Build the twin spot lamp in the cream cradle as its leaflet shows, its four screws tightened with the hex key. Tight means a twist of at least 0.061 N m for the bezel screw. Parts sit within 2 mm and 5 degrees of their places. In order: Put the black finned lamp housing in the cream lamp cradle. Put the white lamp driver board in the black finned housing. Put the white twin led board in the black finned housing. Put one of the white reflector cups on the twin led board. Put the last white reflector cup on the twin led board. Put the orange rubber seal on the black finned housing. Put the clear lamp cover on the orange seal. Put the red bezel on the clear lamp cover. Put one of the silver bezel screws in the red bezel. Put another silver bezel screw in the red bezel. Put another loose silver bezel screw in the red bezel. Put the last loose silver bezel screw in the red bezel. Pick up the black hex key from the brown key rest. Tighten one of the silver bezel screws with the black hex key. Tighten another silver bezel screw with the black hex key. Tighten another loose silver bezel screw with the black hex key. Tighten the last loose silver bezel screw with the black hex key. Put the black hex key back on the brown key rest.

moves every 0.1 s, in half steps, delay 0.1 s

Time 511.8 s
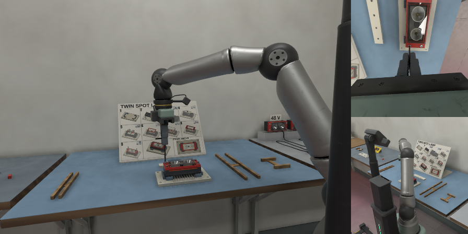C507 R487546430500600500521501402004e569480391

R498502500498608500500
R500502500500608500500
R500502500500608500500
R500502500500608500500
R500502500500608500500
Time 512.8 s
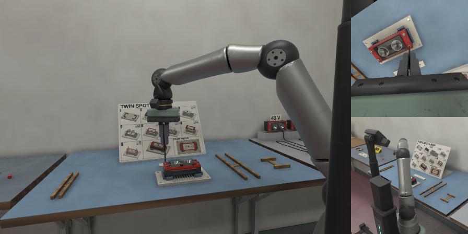C507 R487546430500600500404500528004e566480385

R498502500500608500500
R500502500500608500500
R500502500500608500500
R500502500500600500500
R500496500500562500500
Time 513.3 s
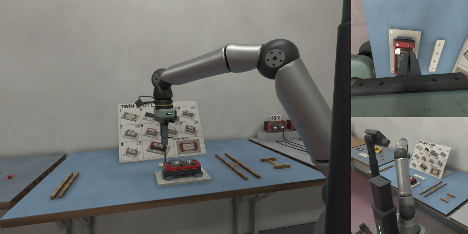C507 R487546430500600500474500597004e564480382

R500490500500514500500
R500490500500456500500
R498494500500412500500
R500498500500396500500
R500500500500394500500
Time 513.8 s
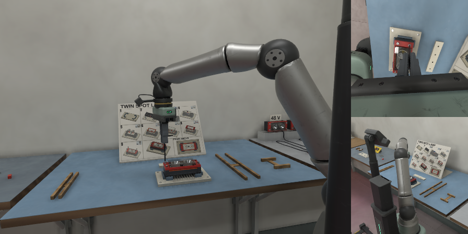C507 R487545430500600500449500586004e564480383

R500500500500392500500
R500500500500392500500
R500500500500392500500e502502504
R500500500500392500500
R500500500500394500500
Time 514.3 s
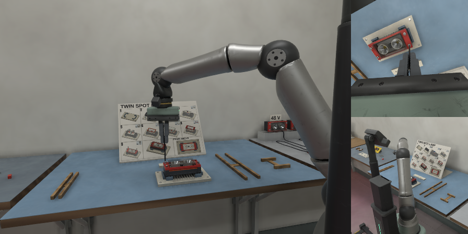C507 R487545430500600500400500501004e566480385

R500500502500394500500
R500500500500392500500
R500500500500392500500
R500500500500392500500
R500500500500392498500
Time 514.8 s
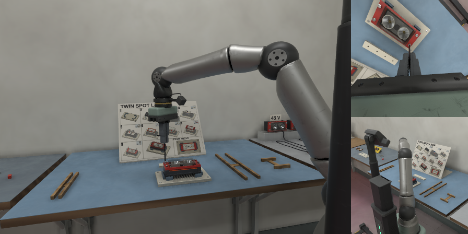C507 R487545430500600500448500415004e567480388

R500500500500394500500
R500500500500394500500
R500500500500392500500
R500500500500392500500
R500500500500392500500
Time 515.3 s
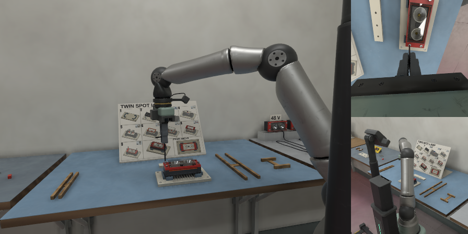C507 R487545430500600500546500411004e569481392

R500500500500392500500
R500500500500392500500
R500500500500392500500
R500500498500394502500
R500500500500394502500
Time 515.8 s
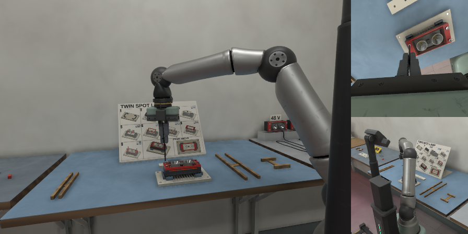C507 R487545430500600500600500494004e570482396

R500500500500392500500
R500502500500400500500
R500506500500438500500
R500512500
hold
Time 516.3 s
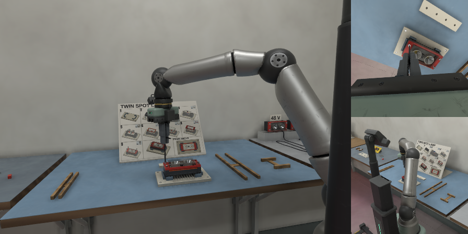C507 R487545430500600500575500567004e572482399

R500506500500500500500
hold
hold
R500502500500546500500
R500502500500592500500
R500502500500608500500
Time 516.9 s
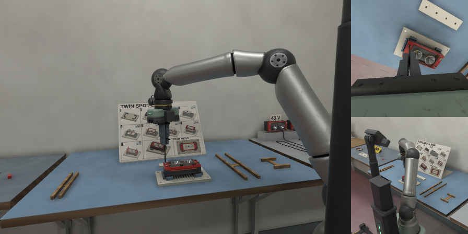C507 R487546430500600500583500556004e572482399

R500502500500608500500
R500502500500608500500
R500502500500608500500
R500502500500608500500
R500502500500608500500
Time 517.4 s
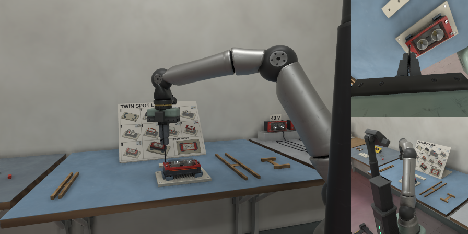C507 R487546430500600500591500458004e570481395

R500502500498608500500
R498502500498608500500
R498502500500608498500
R500502500500606500500
R500502500500606502500
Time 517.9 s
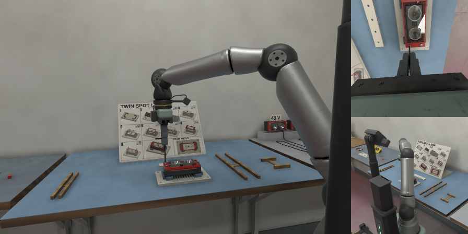C507 R487546430501600500510500401004e568481391

R500502500500608500500
R498502500500608500500
R500502500500608500500
R500502500500608500500
R500502500500608500500
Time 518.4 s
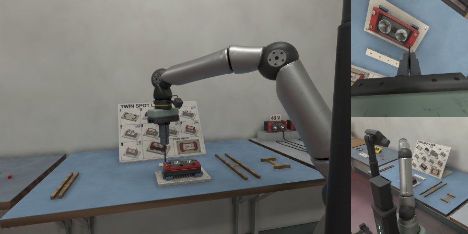C507 R487546430500600500420500440004e567480388

R500502500500606500500
R500502500500606500500
R500502500500608500500e491498483
R500502500500608500500
R500502500500608500500
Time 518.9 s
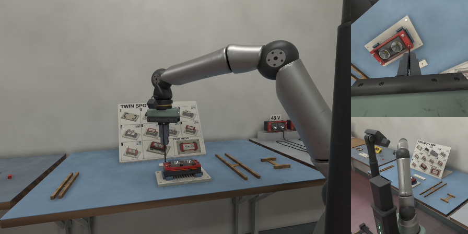C507 R487546430500600500407500537004e565480384

R500502500500608500500
R498502500500608500500
R498502500500600500500
R500496500500562500500
R500490500500514500500
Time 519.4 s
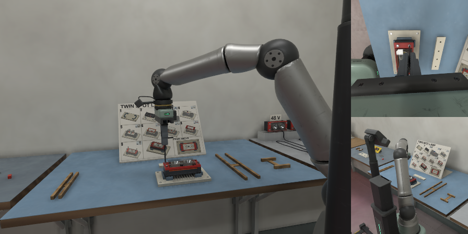C507 R487546430500600500482500598004e563480381

R500490500500456500500
R498494500500412502500
R500498500500396502500
R500500500500394500500
R500500500500392500500
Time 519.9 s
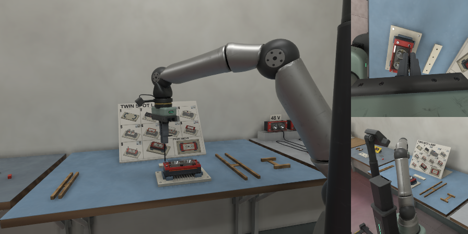C507 R487545430499600500441500581004e564480383

R500500500500392500500
R500500500500392500500
R500502500500392500500
R500500500500392500500
R500500500500394500500
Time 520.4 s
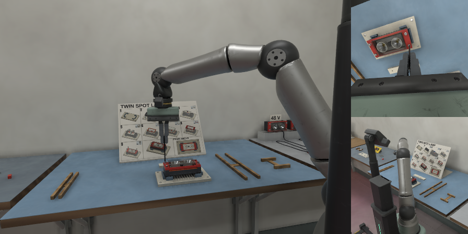C507 R487545430500600500400500490004e566480386

R500500500500394500500
R500500500500392500500
R500500500500392500500
R500500500500392500500
R500500500502392500500
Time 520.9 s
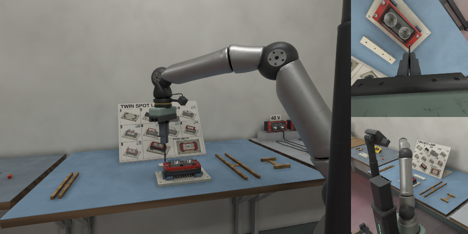C507 R487545430500600499457499410004e568480389

R500500500502392500500
R500500500500392500500
R500500500500394500500
R500500500500394500500e502502506
R500500500500392500500
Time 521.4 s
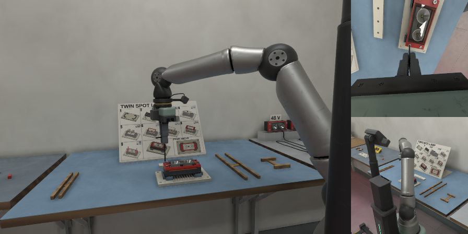C507 R487545430500600500555500417004e569481393

R500500500500392500500
R502500500500392500500
R500500500500392500500
R500500500500392500500
R500500500500392500500
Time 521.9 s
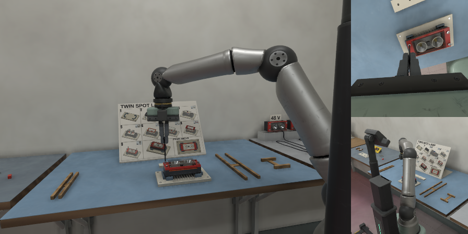C507 R487545430500600500600500505004e571481396

R500500500500400500500
R500506500500438500500
R500512500
R500510500
R500504500500500500500
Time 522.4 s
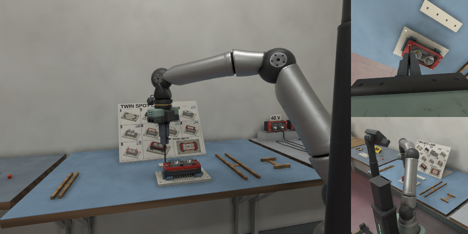C507 R487546430500600500574500567004e572482399

hold
hold
R500502500500546500500
R500502500500592500500
R500502500500608500500
R500502500500608500500
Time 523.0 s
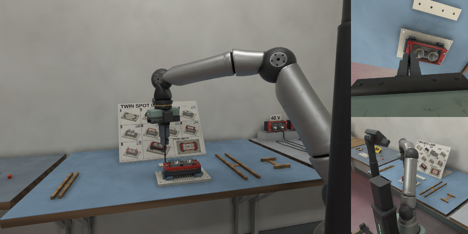C507 R487546430500600500592500539004e571482397

R500502500500608500500
R500502500500608500500
R500502500500608500500
R500502500500608498500
R500502500500608498500
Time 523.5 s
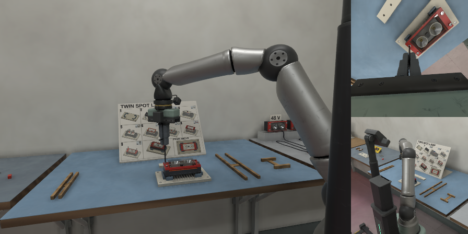C507 R487546430500600500580500440004e570481393

R500502500500608500500
R500502500500608500500
R500502500500608500500
R500502500500608500500
R500502500500608500500
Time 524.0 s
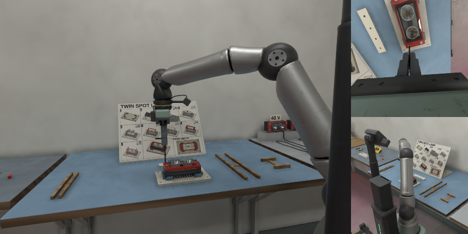C507 R487546430500600500490500400004e568481390

R500502500500608500500
R500502500500608500500
R500502500500608500500
R500502500500608500500
R500502500500606500500
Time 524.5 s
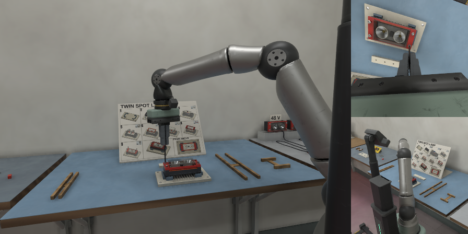C507 R487546430500600500409500458004e566480387

R500502500500606500500
R500502500500608500500
R500502500500608500500
R500502500500608500500
R500502500500608500500
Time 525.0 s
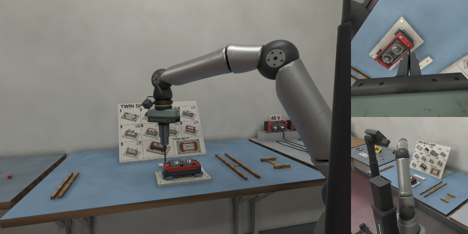C507 R487546430500600500417500556004e565480384

R500502500500608500500
R500502500500600500500
R500496500500562500500
R500490500500514500500
R500490500500458500500
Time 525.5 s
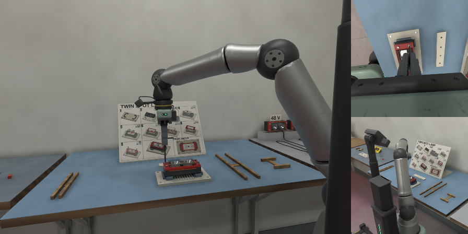C507 R487546430500600500490500600004e563480381

R498494500500414502500e502498502
R500498500500396500500
R500500498500392500500
R500500500500392500500
R500500500500392500500
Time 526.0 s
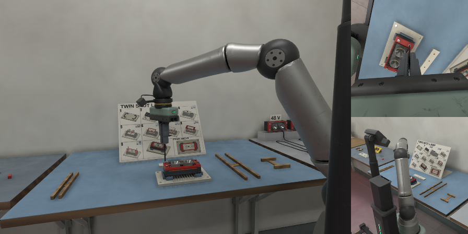C507 R487545430500600500426500567004e564480383

R500500500500392500500
R500500502500394500500
R500500500500394500500
R500502500500392500500
R500500500500392500500
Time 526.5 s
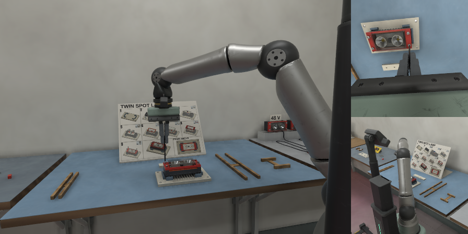C507 R487545430500600500404500472004e566480386

R500500500500392500500
R500500500500392500500
R500500500500392500500
R500500500500394500500
R500500500500392500500
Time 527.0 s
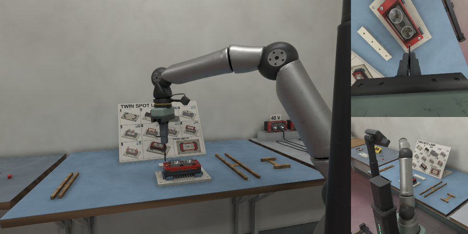C507 R487545430500600500476500403004e568480389

R500500500500392500500
R500500500502394500500
R500500500500392500500
R500500500500392500500
R500500500500392500500
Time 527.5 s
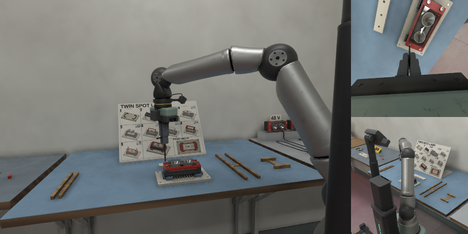C507 R487545430500600500571500429004e569481393

R500500500500394500500
R500500500500394500500
R500500500500392500500
R500500500500392500500
R500502500500400500500e505502510
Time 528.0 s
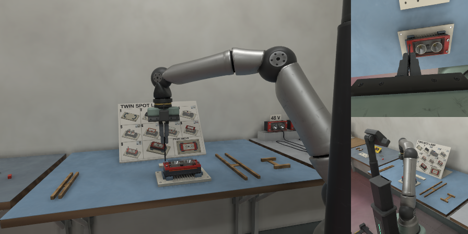C507 R487545430500600500597500524004e571482397

R500506500500438500500
R500512500500478500500
hold
hold
hold
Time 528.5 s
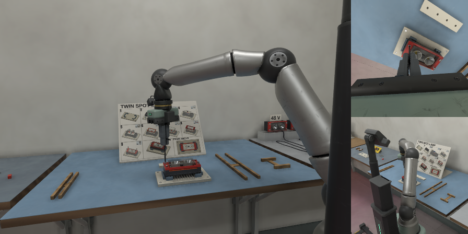C507 R487546430500600500574500567004e572482399

R500502500500546500500
R500502500500592500500
R500502500500606500500
R500502500500606500500
R500502500500606500500
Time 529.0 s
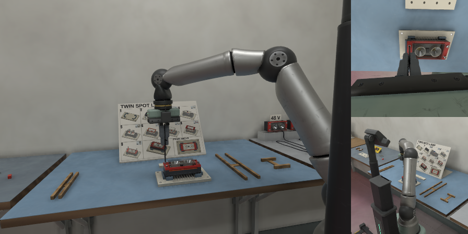C507 R487546430500600500598500519004e571481396

R500502500500606500500
R500502500500608500500
R500502500500608500500
R500502500500606500500
R500502500500606500500
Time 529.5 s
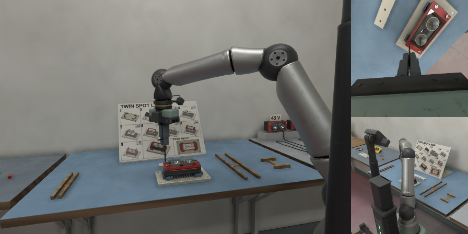C507 R487546430500600500568500427004e569481392

R500502500500606500500
R500502500498606500500
R500502500498606500500
R500502500500606498500
R500502500500606498500
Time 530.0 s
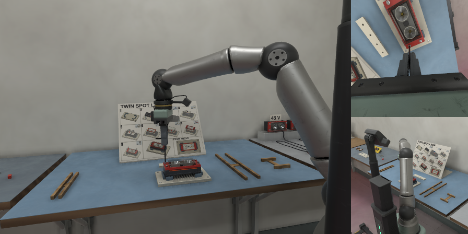C507 R487546430499600500474500403004e568480389

R500502500500606500500
R500502500500606500500
R500502500500606500500
R500502500500606500500
R500502500500606500500
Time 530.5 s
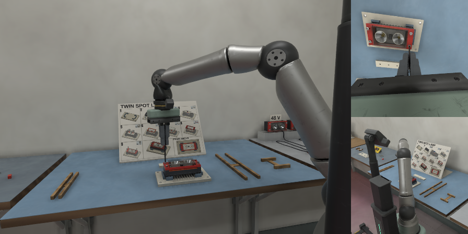C507 R487546430500600500404500471004e566480386

R500502500500606500500
R500502500500602500500
R500502500500586500500
R500502500500570500500
R500502500500554500500
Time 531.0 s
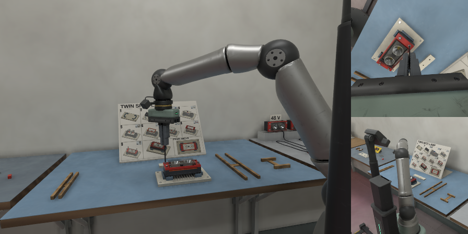C507 R487547430500600500421500561004e565480384

R498502500500542500500
R498502500500534500500
R500502500500528500500
R500502500500516502500
hold
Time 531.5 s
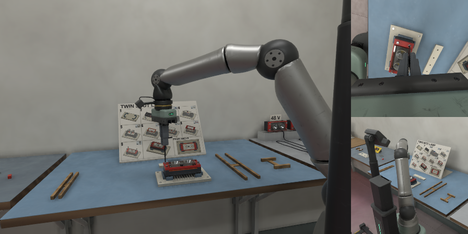C507 R487547430500600500450500587004e564480383

hold
R498502500500478500500
R498500500500458500500
R500494500500468500500
R500488500
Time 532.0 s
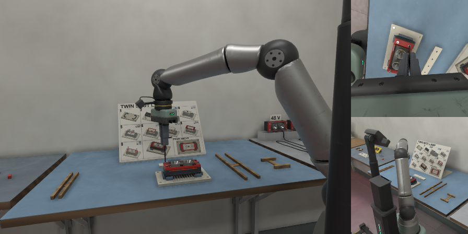C507 R487546430500600500440500580004e564480383

R500480500
R500476500500498500500
R500484500
R500494500
R500500500
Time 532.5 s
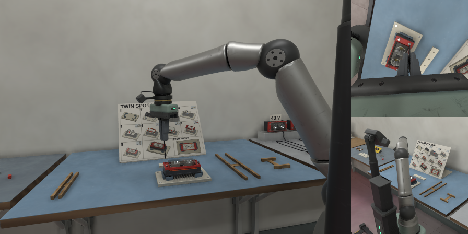C507 R487542430500600500435500576004e564480383

hold
R502500500500492500500
R510500499500456500500
R520500498500418500500
R524500496500400500500e524490494
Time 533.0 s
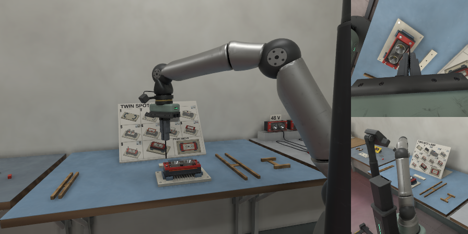C507 R489542430500600500419500559004e566480383

R526498496500398500500e523490492
R526500496500398500500
R526500498500398500500
R524500498500398500500
R524498498500398500500
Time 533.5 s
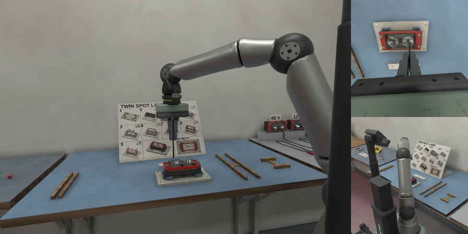C507 R496542429500600500406500466004e572477382

R524500496500398498500
R524500496500396498500
R526500498500396500500
R526500498500398500500
R524500496500398500500
